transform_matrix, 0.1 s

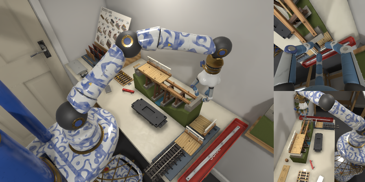R 529 -320 208, -2 3 -100, 22 -97 -4, 34, tips 0 -25 146, 22 13 147, -22 12 147. Base. Camera -23 -452 778, 49 51 -71, 64 -76 -10
matrix: 0.975 0.222 -0.015 0.529 0.222 -0.974 0.035 -0.320 -0.007 -0.037 -0.999 0.208; gripper: 0.034; thumb: 0.000 -0.025 0.146; index: 0.022 0.013 0.147; middle: -0.022 0.012 0.147
base: 0.000 0.000 0.000

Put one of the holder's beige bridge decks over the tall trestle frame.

matrix: 0.998 0.057 -0.006 0.516 0.057 -0.998 0.028 -0.357 -0.005 -0.028 -1.000 0.189; thumb: 0.000 -0.026 0.146; index: 0.022 0.012 0.147; middle: -0.023 0.013 0.147
